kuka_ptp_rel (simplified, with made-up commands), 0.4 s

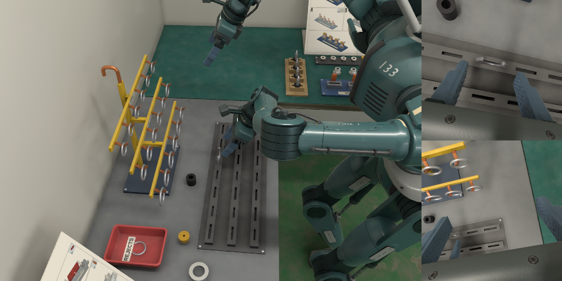R joints 119 52 -110 111 -99 73 -116, 524 -234 296, 50 -3 -87, -7 -100 -1, 110. L joints 93 3 -117 95 -122 66 -78, 476 -50 82, 50 -4 -87, -7 -100 0, 60. Torso joints 413. Base. Camera 459 794 969, 5 -70 -72, -100 -4 -4

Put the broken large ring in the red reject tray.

R: PTP_REL {A1 1.34, A2 -0.25, A3 -1.60, A4 0.04, A5 0.58, A6 -0.80, A7 0.11}
L: PTP_REL {A1 -3.65, A2 -1.42, A3 -1.89, A4 -6.29, A5 -1.80, A6 -3.44, A7 -1.95}
